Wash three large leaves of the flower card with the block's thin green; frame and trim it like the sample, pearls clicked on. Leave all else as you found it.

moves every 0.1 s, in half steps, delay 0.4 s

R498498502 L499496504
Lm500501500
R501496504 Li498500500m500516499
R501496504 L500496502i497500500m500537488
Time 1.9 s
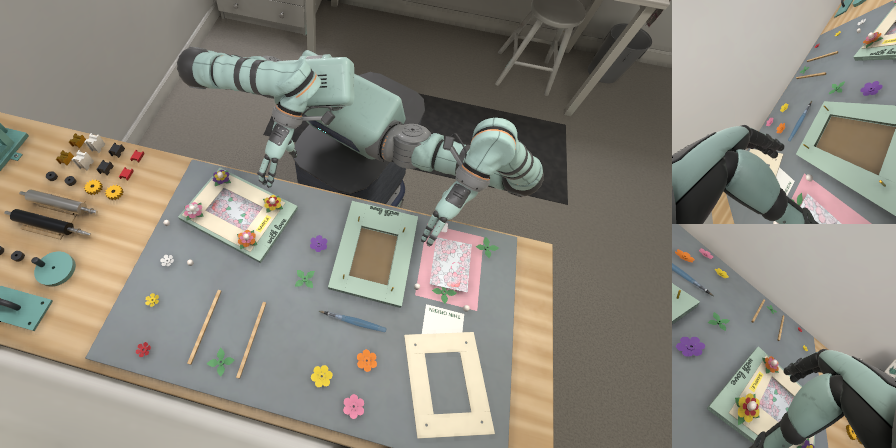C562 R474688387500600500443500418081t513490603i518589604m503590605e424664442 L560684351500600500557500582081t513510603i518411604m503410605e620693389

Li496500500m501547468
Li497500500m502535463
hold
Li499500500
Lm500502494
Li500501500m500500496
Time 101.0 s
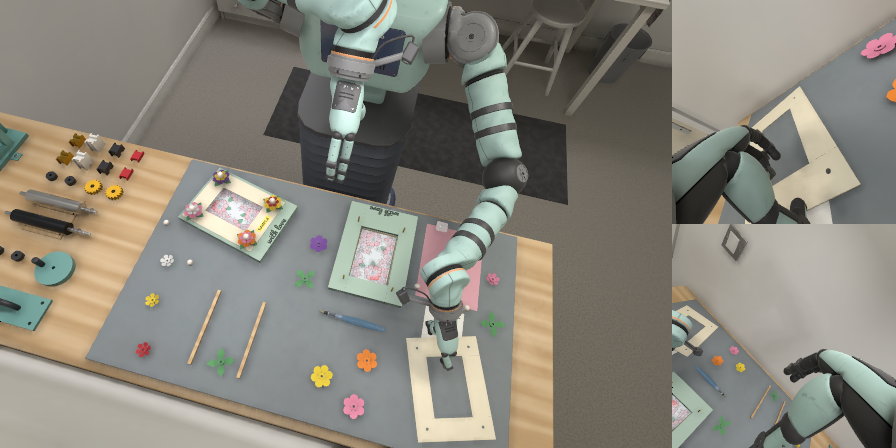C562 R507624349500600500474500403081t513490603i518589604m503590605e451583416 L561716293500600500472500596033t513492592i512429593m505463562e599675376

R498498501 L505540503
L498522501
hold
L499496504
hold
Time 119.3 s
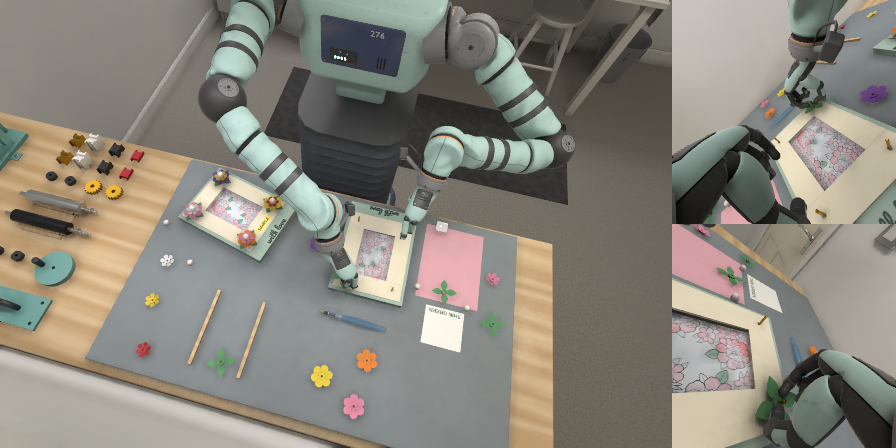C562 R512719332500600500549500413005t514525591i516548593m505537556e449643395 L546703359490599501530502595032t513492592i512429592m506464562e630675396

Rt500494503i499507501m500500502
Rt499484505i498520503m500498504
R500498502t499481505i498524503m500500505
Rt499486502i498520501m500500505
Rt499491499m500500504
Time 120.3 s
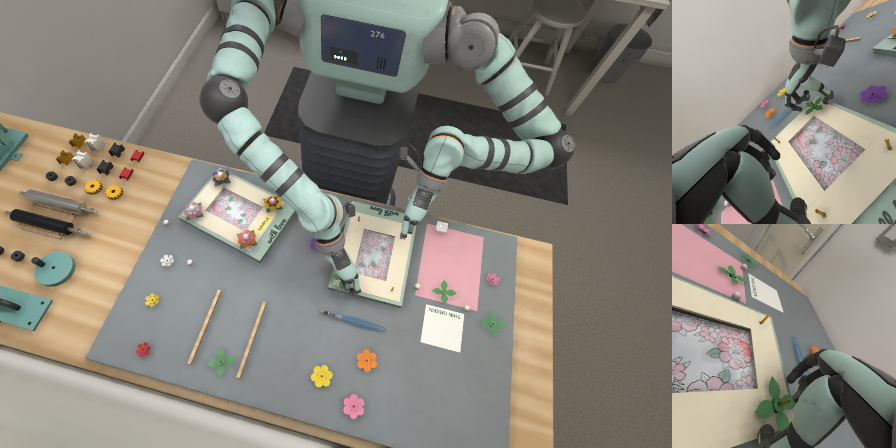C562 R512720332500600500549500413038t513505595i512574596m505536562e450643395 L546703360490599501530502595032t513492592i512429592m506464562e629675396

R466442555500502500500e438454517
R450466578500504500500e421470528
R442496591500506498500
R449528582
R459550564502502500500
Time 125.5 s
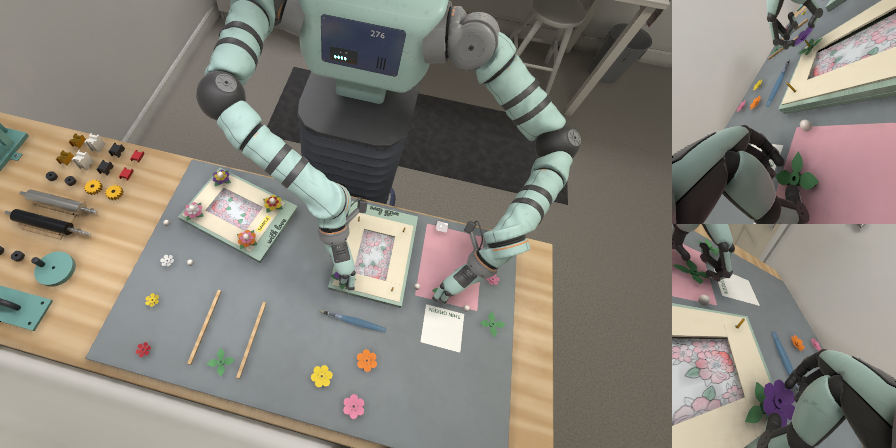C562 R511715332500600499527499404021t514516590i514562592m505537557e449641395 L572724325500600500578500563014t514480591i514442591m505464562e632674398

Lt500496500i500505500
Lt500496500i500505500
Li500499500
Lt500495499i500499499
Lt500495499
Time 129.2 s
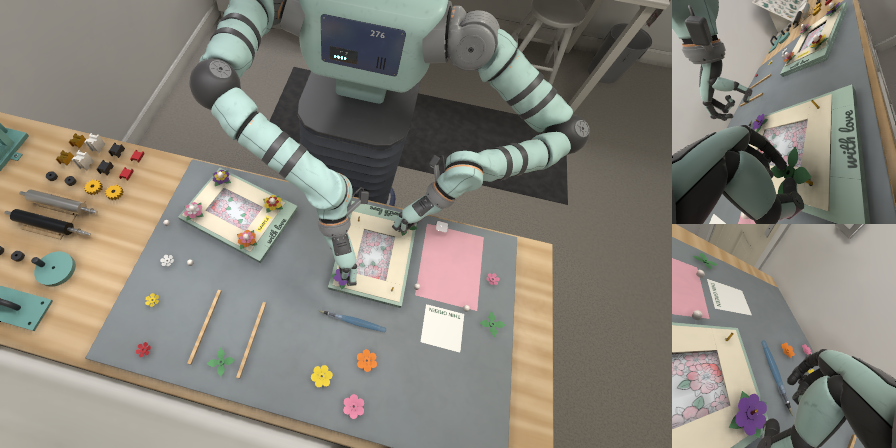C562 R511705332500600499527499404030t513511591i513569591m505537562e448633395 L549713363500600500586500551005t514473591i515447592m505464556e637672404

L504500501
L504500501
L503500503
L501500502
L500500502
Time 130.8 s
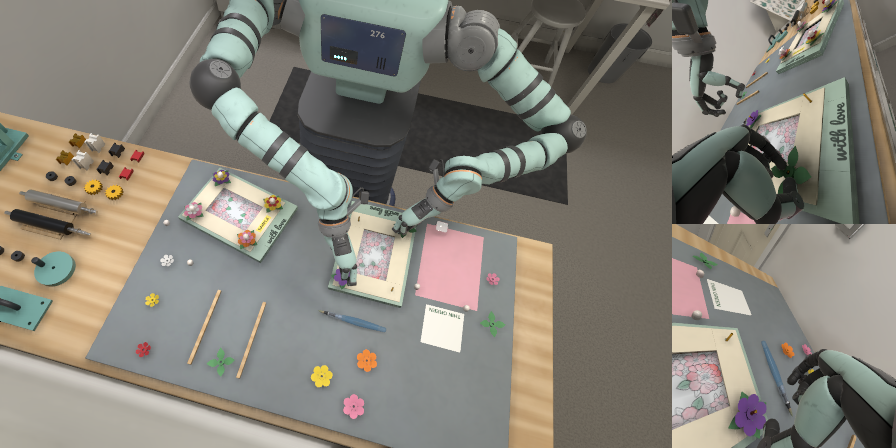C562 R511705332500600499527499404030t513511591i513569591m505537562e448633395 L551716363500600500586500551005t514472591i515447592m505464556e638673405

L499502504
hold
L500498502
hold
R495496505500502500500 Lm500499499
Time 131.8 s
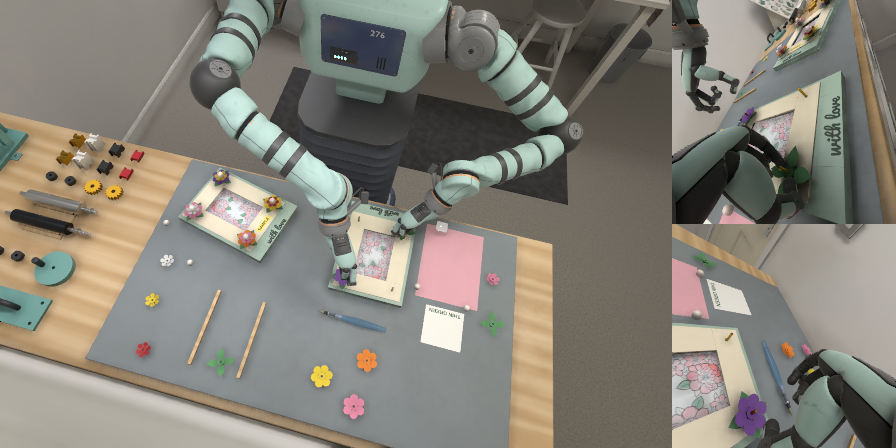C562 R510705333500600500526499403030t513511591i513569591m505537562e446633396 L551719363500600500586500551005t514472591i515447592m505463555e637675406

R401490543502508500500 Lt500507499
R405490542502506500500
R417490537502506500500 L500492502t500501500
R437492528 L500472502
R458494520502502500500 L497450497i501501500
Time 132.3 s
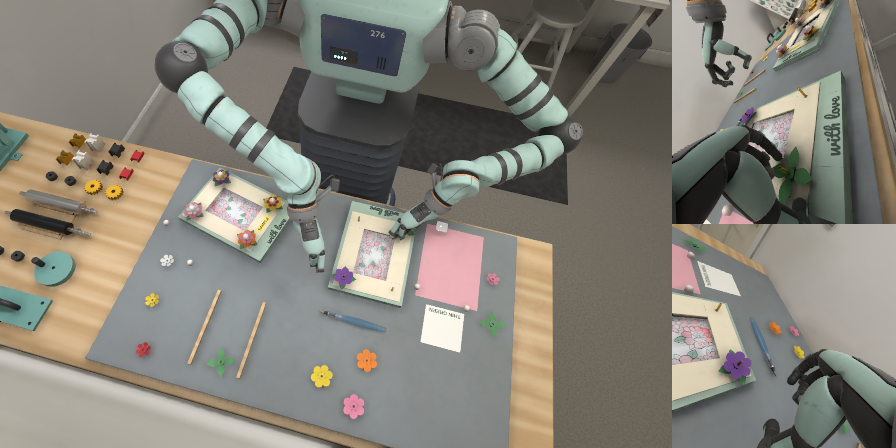C562 R489702341500600499521499402030t513511591i513569591m505537562e426627404 L550720363500600500586500551035t512493595i512427596m505464562e637675407

R479496511 L482434481500494500500i500501500
R493498504 L465428460500488500500i500501500
R498498501 L446444435500482500500
L430466419500478500500e418518424
L423482413500476500500e406524429
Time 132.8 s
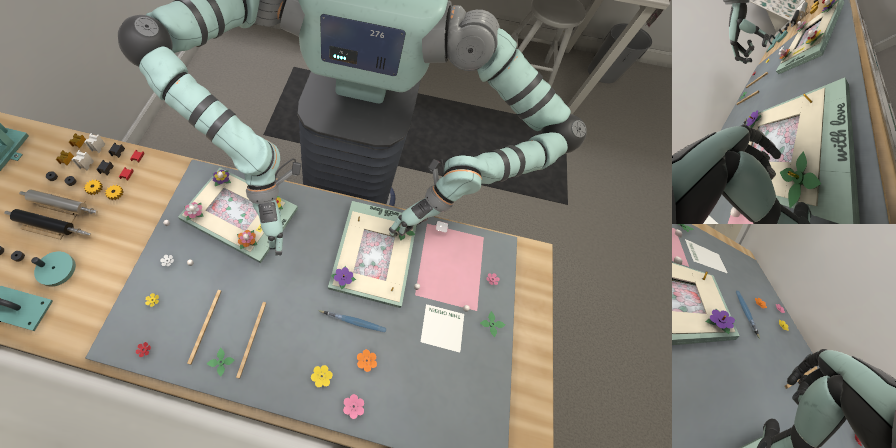C562 R472701349500600500517500401030t513511591i513569591m505537562e414625413 L550712362500600499586500551037t513495595i513426596m505464562e636670402

L423490413500476500500e402518436
L423494413498476500500
L423498413498474501500
L423498411498474501500
L425498413498476500500
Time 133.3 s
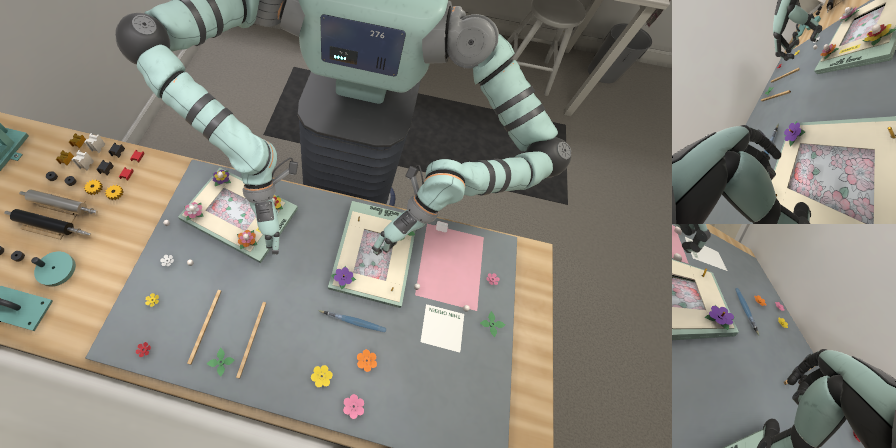C562 R471701348500600500517500401030t513511591i513569591m505537562e414625413 L533702342500600501575499567037t513495595i513426596m505464562e615672382

L430498419498478500500
L438498427496478501500
L452498445496484501500
L467500465498490501500
L485500484498494501500
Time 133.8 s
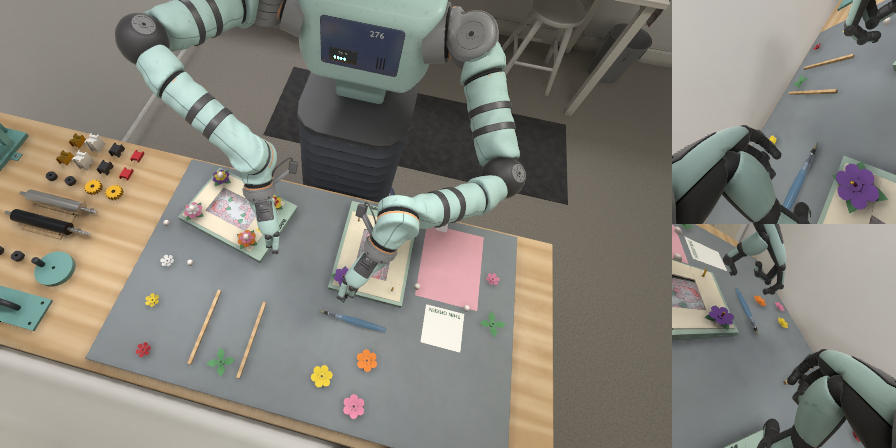C562 R471701349500600500517500401030t513511591i513569591m505537562e414625413 L512702317501600502557498582037t513495595i513426596m505464562e586670371

hold
hold
hold
hold
hold
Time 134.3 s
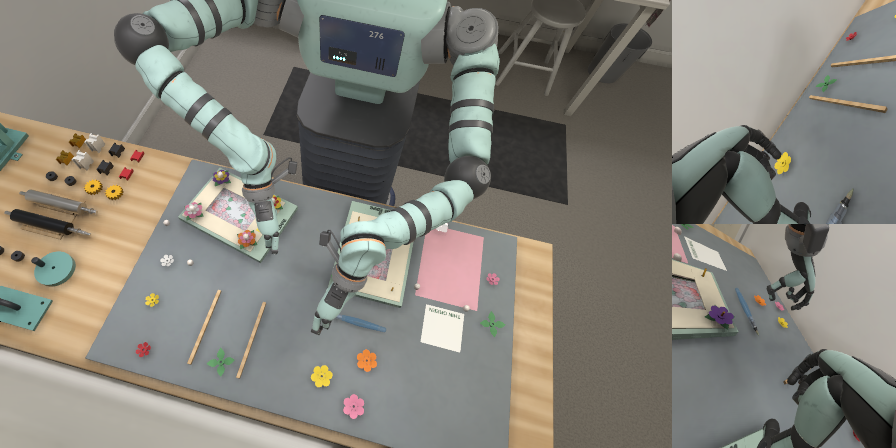C562 R471701349500600500517500402030t513511591i513569591m505537562e414625413 L502702305500600501548499588037t513495595i513426596m505464562e573666369

hold
R502498500 L504498501
hold
hold
hold
R501496502 B502504500
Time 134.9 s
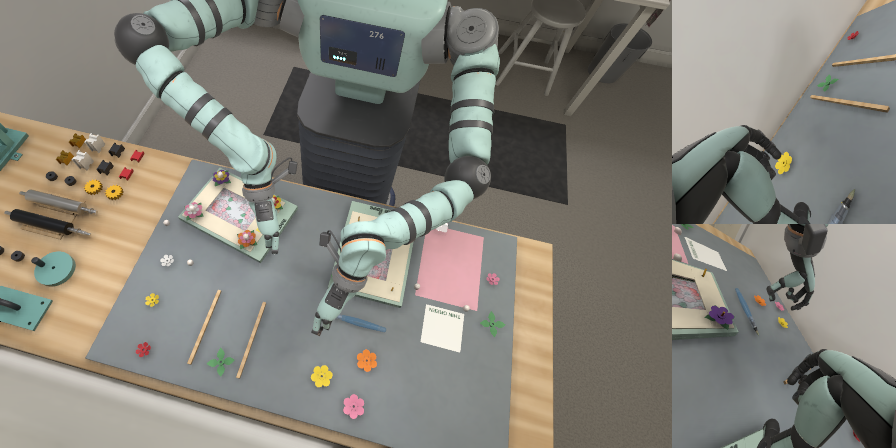C562 R471701349500600500517500401030t513511591i513569591m505537562e414625413 L502702305500600500548500588037t513495595i513426596m505464562e573667369

B508514501
B515528501
B521538501
B524543502
B523541502
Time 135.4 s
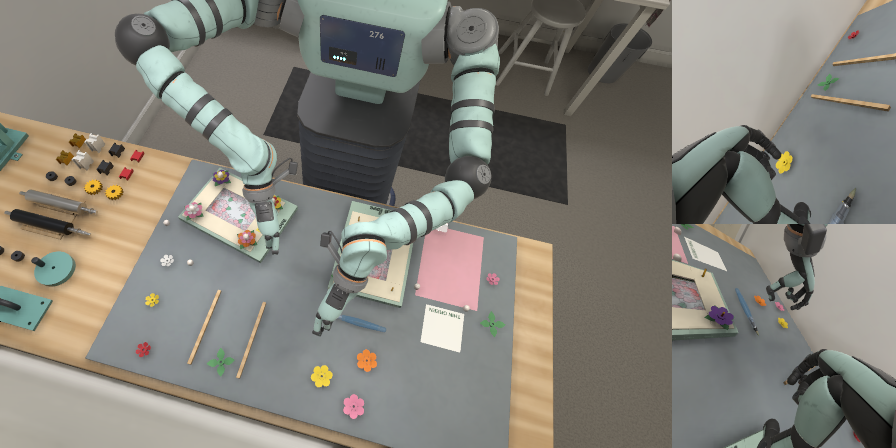C562 R472701348500600500517500402030t513511591i513569591m505537562e416625411 L503702305500600500548500588037t513495595i513426596m505464562e576667367

B518532501
B510519501
hold
L488488515
hold
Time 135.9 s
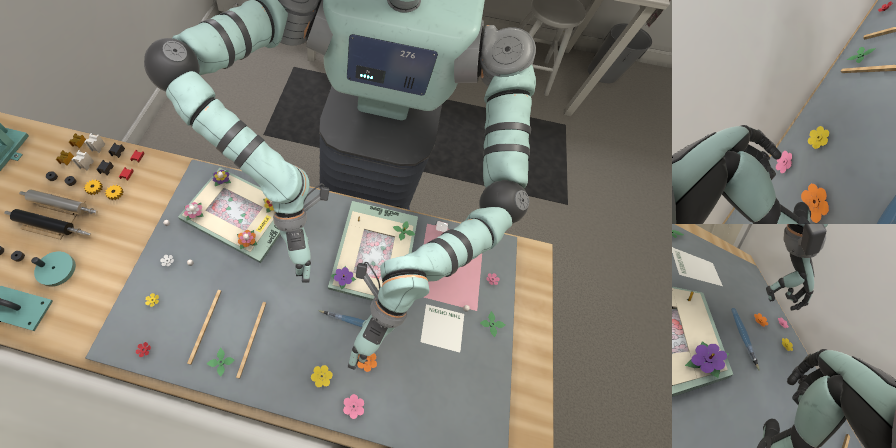C562 R492702329499600501518501402030t513511591i513569591m505537562e434625394 L523703286499600501547499588037t513495595i513426596m505464562e594667351

hold
hold
hold
hold
hold
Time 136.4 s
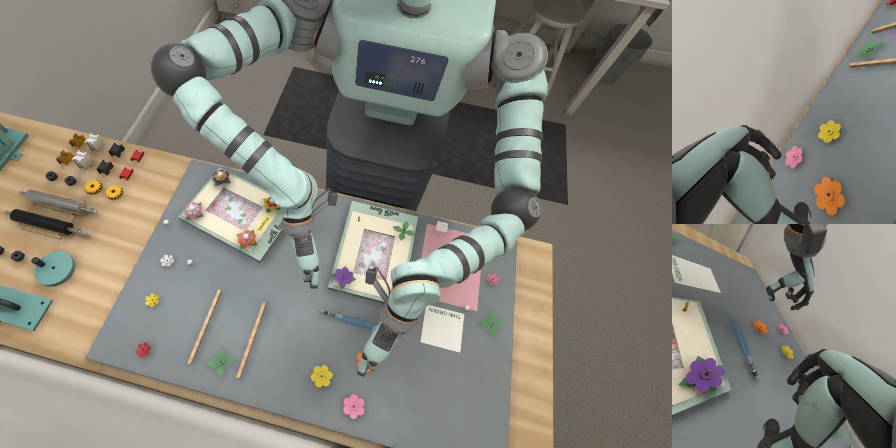C562 R492701330500600500518500402030t513511591i513569591m505537562e435625393 L523701287500600500547500588037t513495595i513426596m505464562e595667350

hold
hold
L499518504
L497540503
L497554503
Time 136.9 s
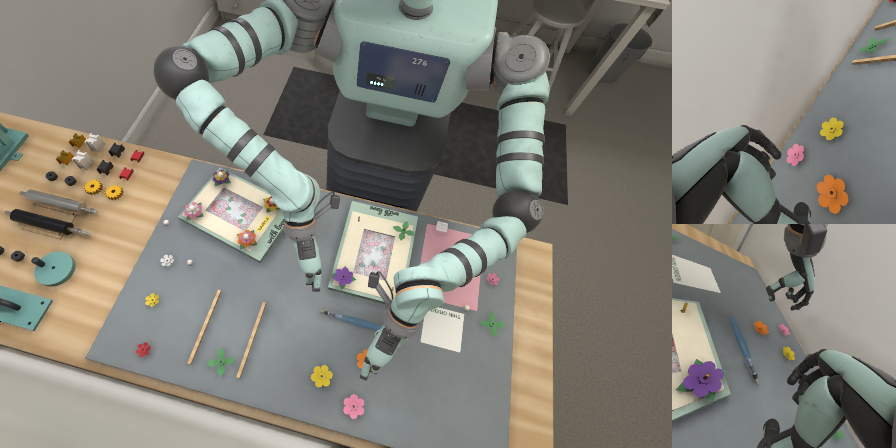C562 R493701328500600500518500402030t513511591i513569591m505537562e435625393 L524702285500600500547500588037t513495595i513426596m505464562e595667350

L499562506
L500552506
L499536504
L501518502
hold
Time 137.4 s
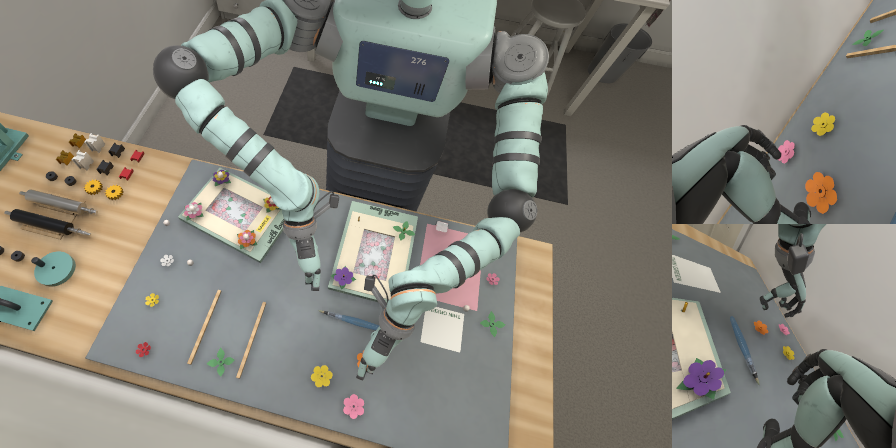C562 R493701328500600500518500402030t513511591i513569591m505537562e435625393 L523712286500600501547499588037t513495595i513426596m505464562e593672352

hold
hold
hold
hold
hold
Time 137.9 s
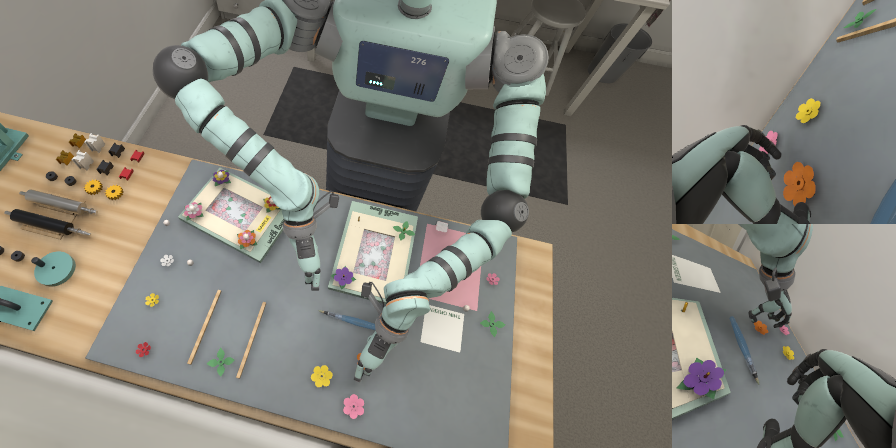C562 R493701328500600500518500402030t513511591i513569591m505537562e435625393 L523719286500600500547500588037t513495595i513426596m505464562e593674353

L501494502
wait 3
L501510502498500500500t500496496i500505496
L502524500
L502522500t500496496i500505496
L501516504t501495498i501504499
L501508504i501505500
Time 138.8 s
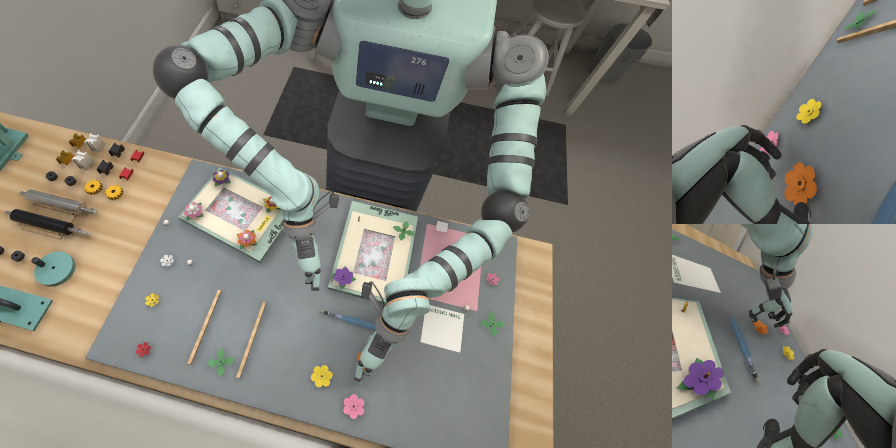C562 R493701328500600500518500402030t513511591i513569591m505537562e435625393 L523720286500600500547500588035t513494594i513428595m505464562e593674353

L501502502t501495500i501505500
Lt500496500i500505500
Lt500496500i500505500
Lt500502500i500501500
Lt500499499i500502499m500500499
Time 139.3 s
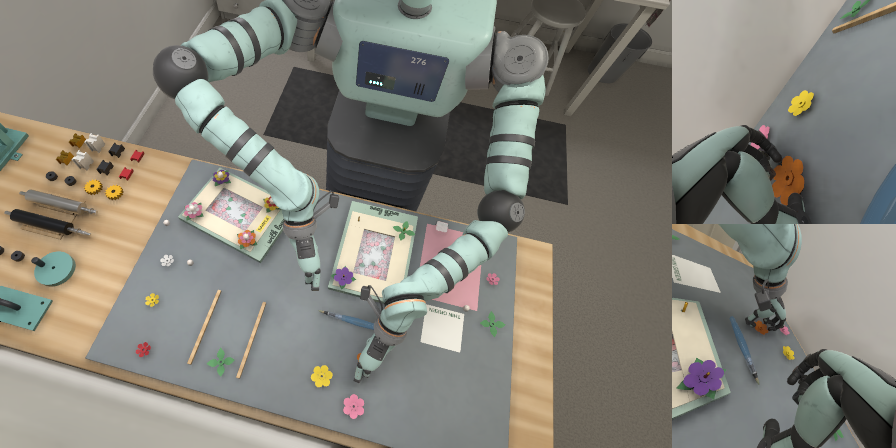C562 R493701328500600500518500402030t513511591i513569591m505537562e435625393 L523725286500600500547500588024t513487591i514436591m505464562e592675354

L501496502i500503499m500500497
Lt500496499
Li500504499m500500497
Lt500498500i500503500m500500497
Lt500499500
hold
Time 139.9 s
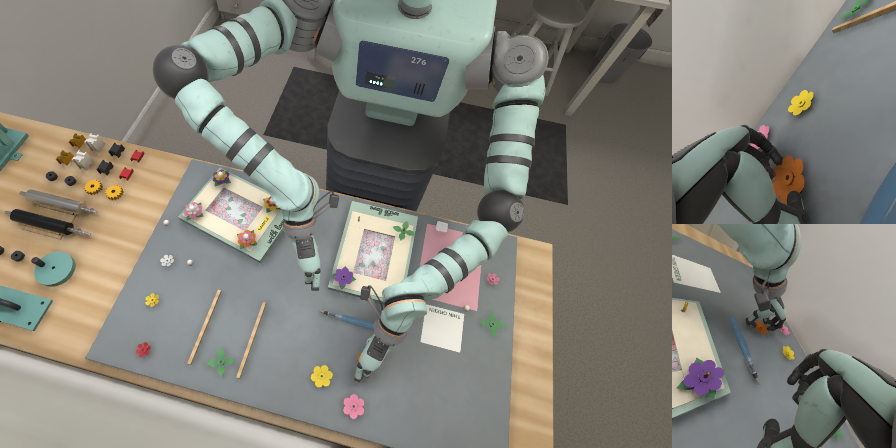C562 R493701328500600500518500402030t513511591i513569591m505537562e435625393 L523725286500600500547500588021t513485590i514439591m505464560e592675354

R498498501 L501496502
R477498500500506500500 L501486502
R451500498500512500500 L503470505500502500500
R423502495500516500500 L505448514500506500500
R403502493500520500500 L507432529500514500500
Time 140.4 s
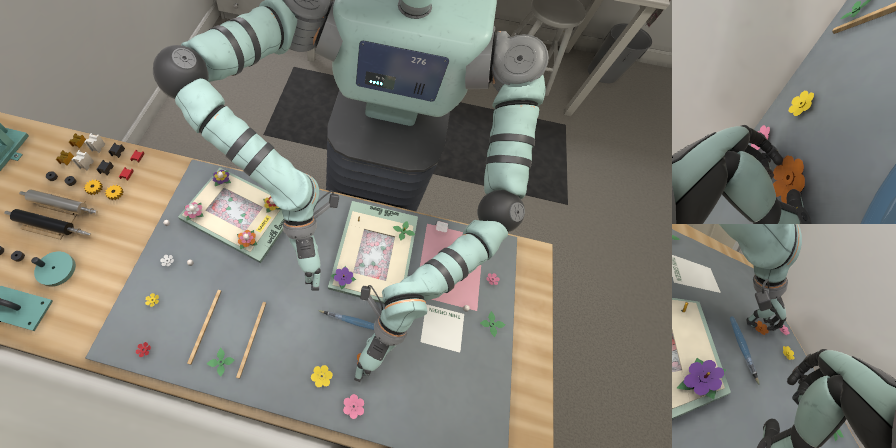C562 R493701328500600500518500402030t513511591i513569591m505537562e435625393 L523725286500600500547500588021t513485591i514438592m505464557e592675354

R390504492500524500500 L519434561500528500500
R385506491500526502500 L532448593502544500500e588502504
R387504491500526502500 L538466609502554500500e594502512
R387504489500526502500 L541482614502558500500i501503499
R385504489500526502500 L540492616502558499500t500498499
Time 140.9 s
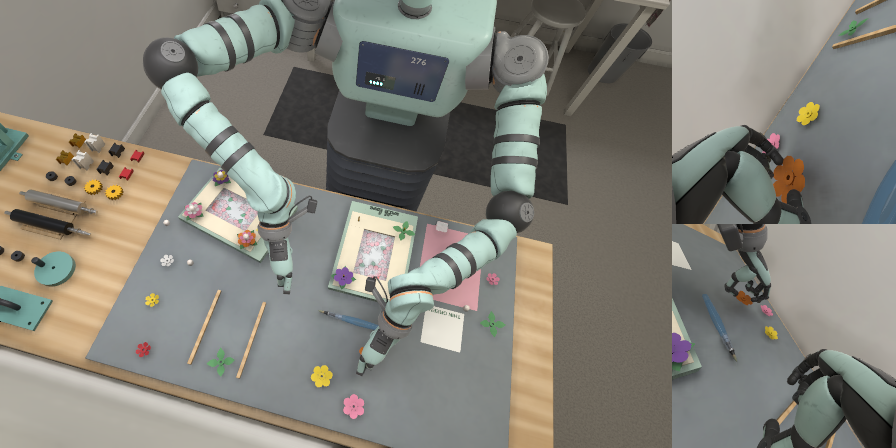C562 R473702326501600500504500400030t513511591i513569591m505537562e427625401 L525713290500600499554501584021t513485591i514439592m505464557e601674353

R383504490500526500500 L538498617502558499500i501504498m500499499
R385504491498524500500 L538498617504558499500
R385506491498526501500 L540498618504558499500
R387512491500526502500 L540500618504558501500m500500499e550502529
R391518490500524502500 L538500615504558501500e542502527
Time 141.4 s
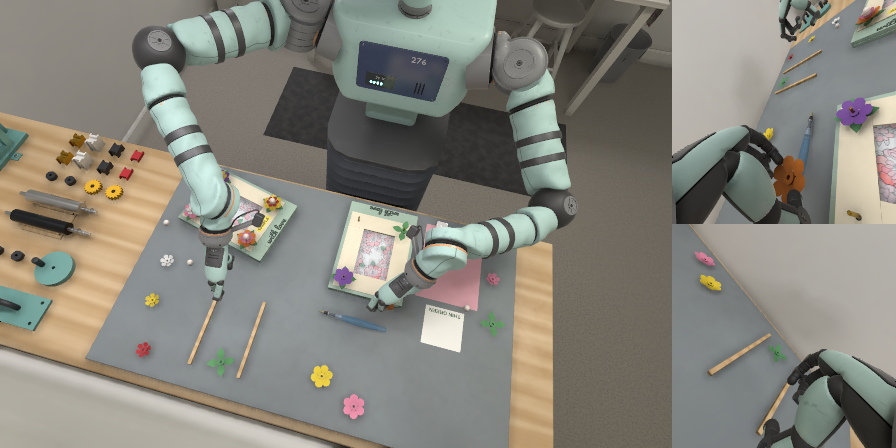C562 R441705323500600501479501402030t513511591i513569591m505537562e421627409 L535707320500600498588501547021t513484591i514438592m505464557e625675359

R405534490500520502500 L536506608502554499500e535500524
R425548493500518502500 L533514595502548499500e527504523
R457550497 L521524563504532499500
R486540498500504502500 L510530532504516499500
R500522500 L505520514
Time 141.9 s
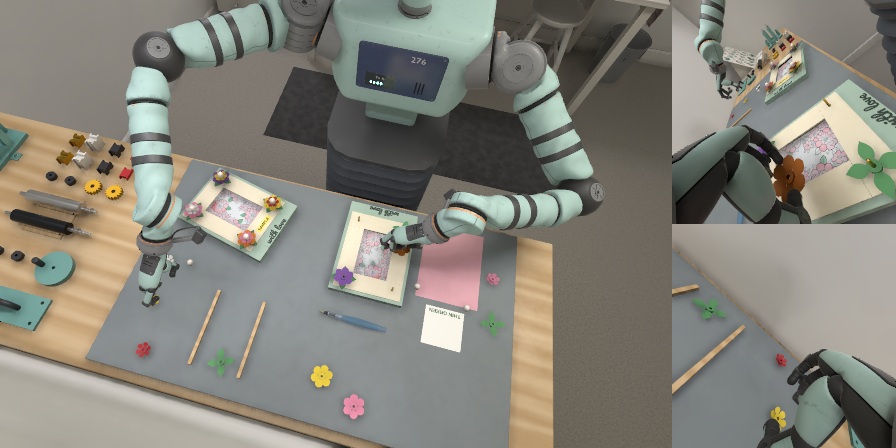C562 R409709320501600500457500410030t513511591i513569591m505537562e421635408 L545707352500600498600500494021t514484591i514438591m505463555e639675367

L503504505500502500500t500499499i500503499m500500501
L501498502
hold
Lt500499500m500500501
hold
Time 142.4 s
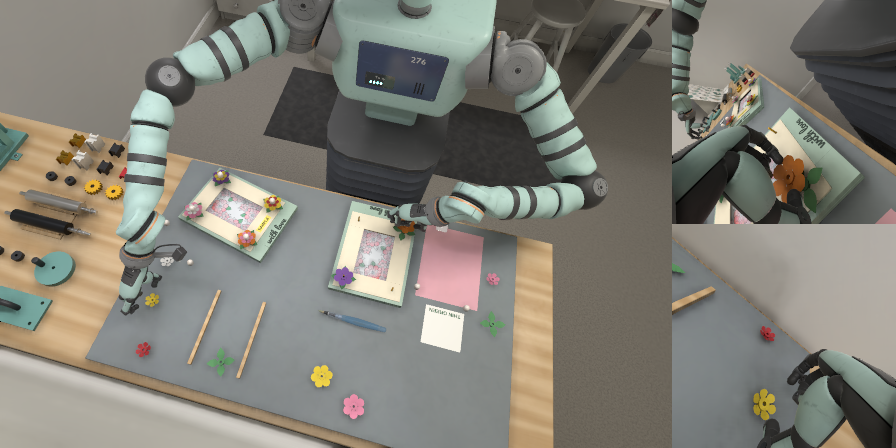C562 R400720319500600500451500413030t513511591i513569591m505537562e423642405 L549713364500600500597500474021t514484591i514438591m505463555e642677371

L500498500
R504496501
hold
L501498502
hold
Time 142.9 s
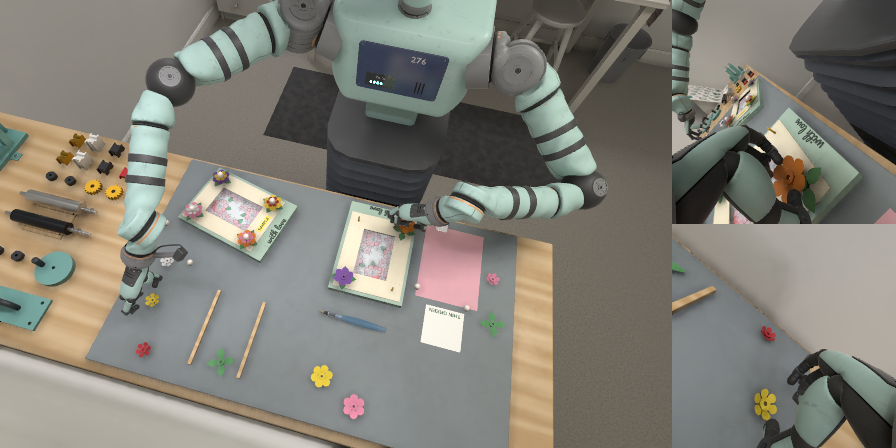C562 R401720319500600500451500413030t513511591i513569591m505537562e423642405 L549713364500600500596500474021t514485591i514439591m505463557e642678370

hold
R504502501498488500500t501505500i501495500 L500500500
R504510501498478500500 L500504500
R504518501500480500500i501495500 L500506502
R504520501500486500500t500503500i500495500 L501506502
R503514503500492500500i500495500 L502506500
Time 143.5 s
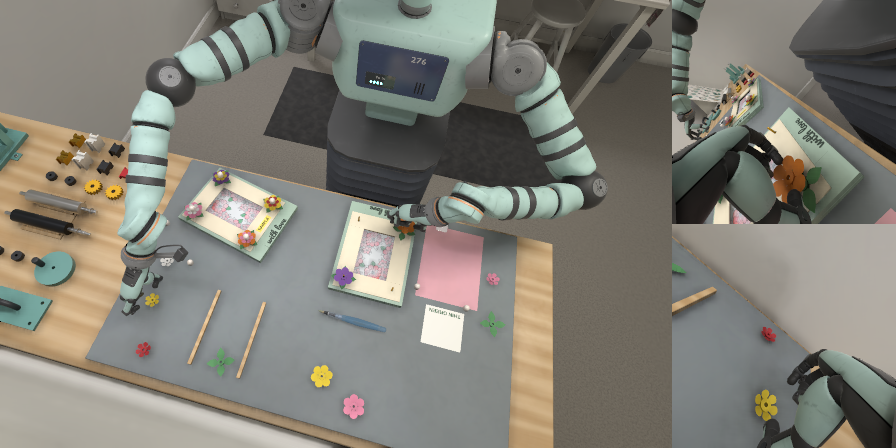C562 R401720319500600500454500411028t513511591i513568591m505537562e423642405 L549714363500600500596500474021t514485591i514439591m505463557e641678370

R503506503t500502500i500495500 L501506502
Ri501495500
Rt500503500i500495500
Rt500504500i500495500
Rt501504500i501495500
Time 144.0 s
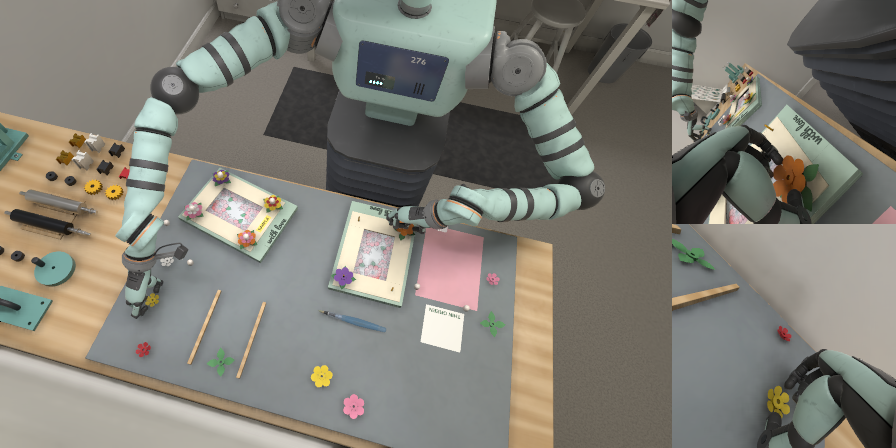C562 R401725319500600500465500406019t514517591i514559591m505537562e424647405 L549716363500600500596500474021t514485591i514439591m505463557e641679371

Rt500500499i500499500 L502498500
Rt500502499i500498499m500500499
R501496502i500497498m500500497
Rt500504499i501496498
Rm500500497
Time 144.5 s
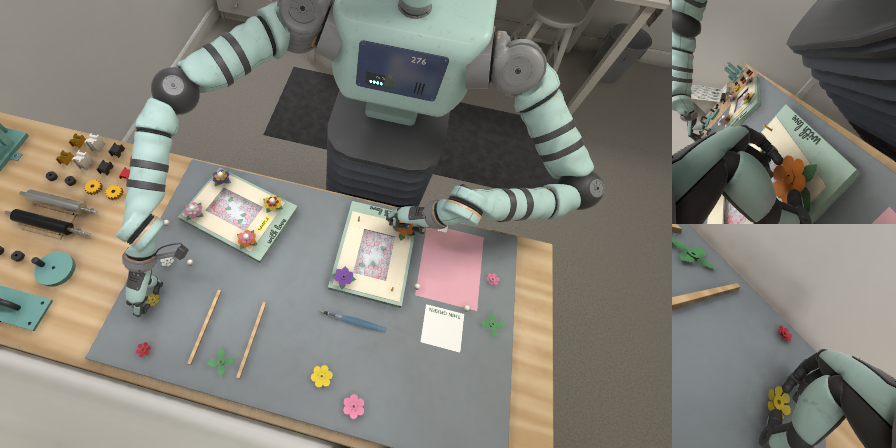C562 R401725319500600500465500407014t514519591i515554592m505537562e424647405 L549716364500600500596500474021t514485591i514439591m505463557e641679371

R503496503m500500497
hold
Rt500502499m500500497
Rt500501499i501496499m500500499
Ri500496499 L501502502
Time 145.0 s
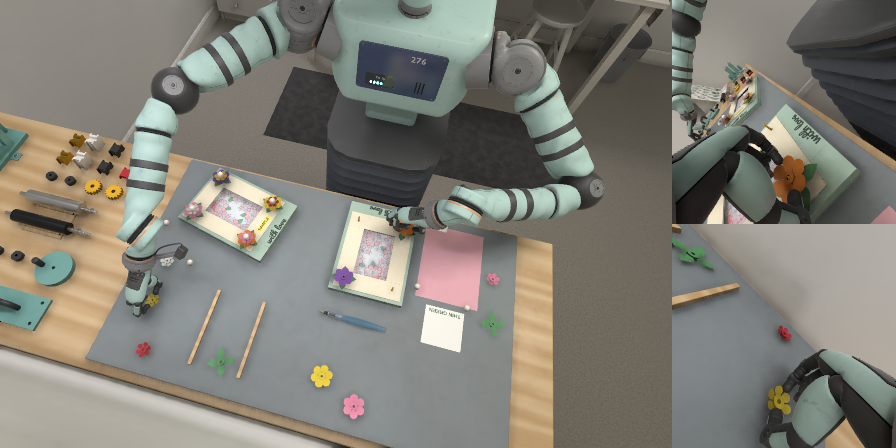C562 R401725319500600500464500407013t514521591i515555592m505537558e423647405 L549716363500600500596500474021t514485591i514439591m505463557e641679371

Rm500500501 L501508502
L500508502
L500506502
hold
L502498500
hold
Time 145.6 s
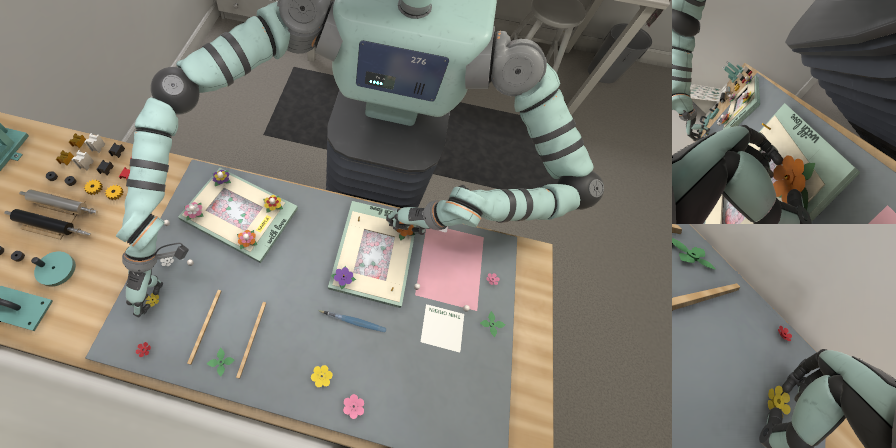C562 R401725319500600500464500407013t514521591i514555592m505537556e423647405 L549718364500600500597500474021t514485591i514439591m505463557e641680372

hold
R501484502 L501498502i500502500
R503468503 L501500502t500499500i500501500
R515448504 Lt500501500i500499500
R531430506 L501494502t500502500
R565434511500498500500 L502474500t500503500i500498500
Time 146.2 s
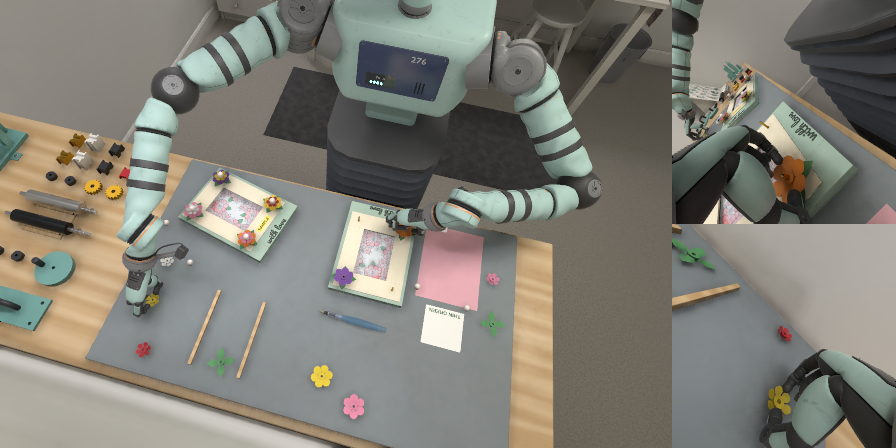C562 R401724319500600500464500407013t514521591i514555592m505537557e423646405 L549718363500600500596500474021t514485591i514439591m505463557e641680372

R597448515500496500500 L509452496500496500500t500503500i500496500m500500501
R614466515 L540448479500484500500t499504500i499494500m500500503
R622482517500496500500t499502499i501495498 L572454463500470502500t498502500m500500504e567452530
R626492518 L593472452500460502500t499501500m500500504e577452553
R624496517502496499500m500500499 L605488445500456500500e575450563
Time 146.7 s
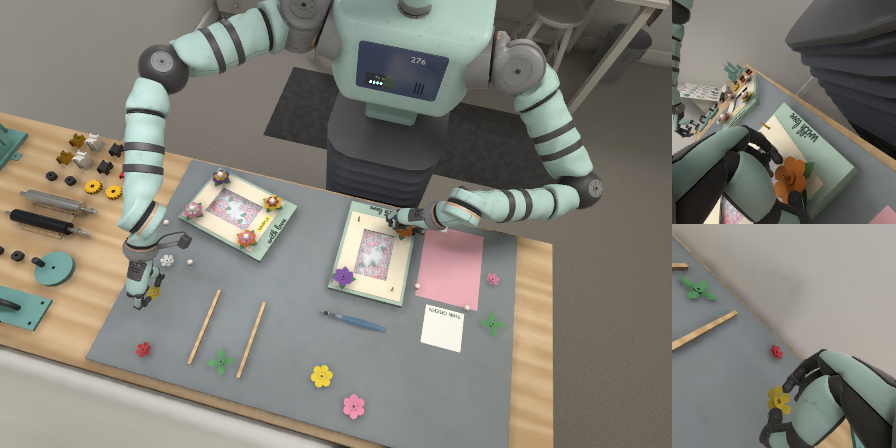C562 R412710320500600500465500406013t514521591i514555592m505537557e420632410 L549715363500600500597500474024t514487591i514437591m505463557e642677371

R622496515 L608496443500456500500
R622498515500496500500 L606500443500456500500
R620498516m500500499 L604504442500454498500m500500501
R620498516500496498500 L601512443500456498500
R620498516 L589530451498462500500
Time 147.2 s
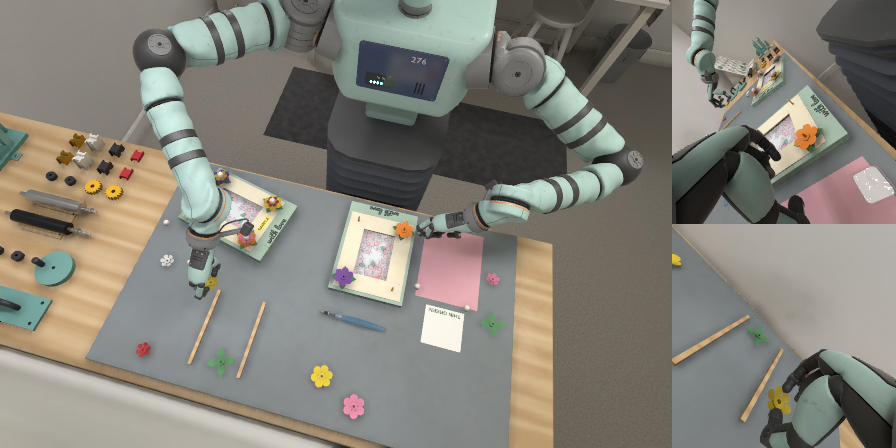C562 R445707324500600500468500405013t514521591i515555592m505537556e424628405 L572707351499600500600501507029t512489591i513432591m505463562e662663385

R620498516500496500500 L572546461498468500500e509514529
R618498516 L545548478499480498500e500530516
R618498516500496500500 L516540494
R610504516 L502524500
R595512514500498498500
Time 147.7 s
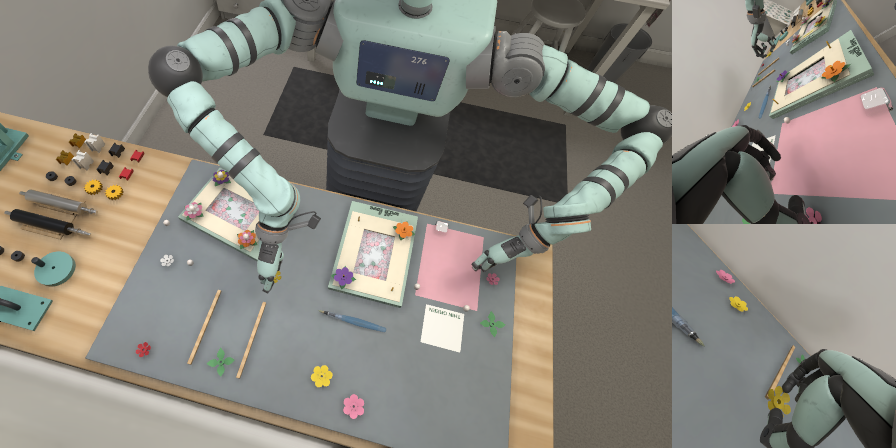C562 R479707328500600499471499404013t514521591i515555592m505537555e436628392 L598712335499600500589501545029t512489591i513432591m505463562e670655397

R563522512500498498500
R529528507
R507520504
Rt500501499i501496498
Rm500500501
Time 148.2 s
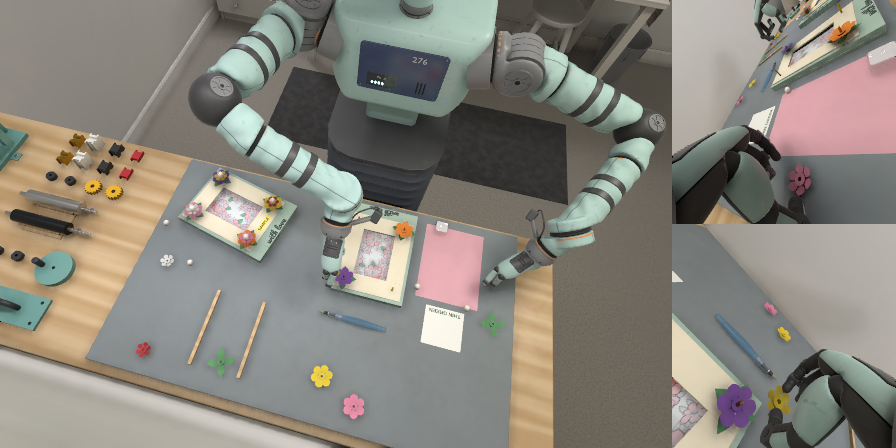C562 R509709332499600500474499403013t514521591i515555592m505537555e454631380 L603720333500600500586500550029t512489591i513432591m505463562e669659398

hold
Rm500500502
hold
L498496501500498500500
R495498503
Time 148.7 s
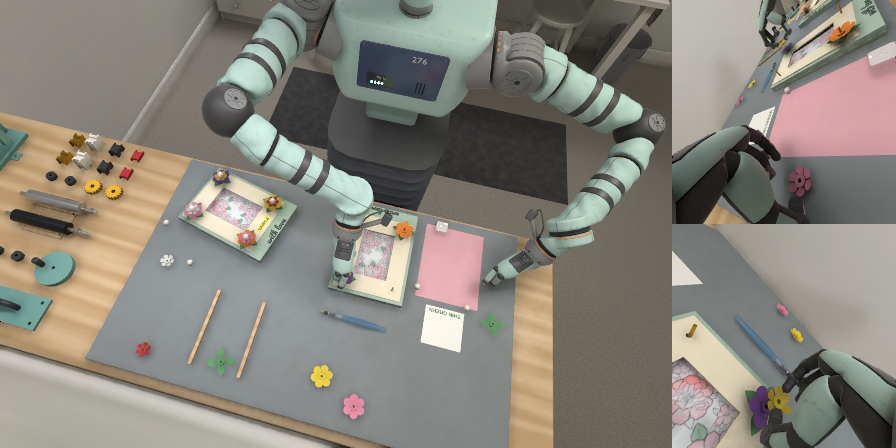C562 R511713332500600500474500403013t514520591i515555592m505537556e455633379 L603720333500600500586500550029t512489591i513432591m505463562e669659398

L497496503
hold
hold
R500500502 L500510502t500498500i500502500
R500502500 L497522503t501494499i501505500
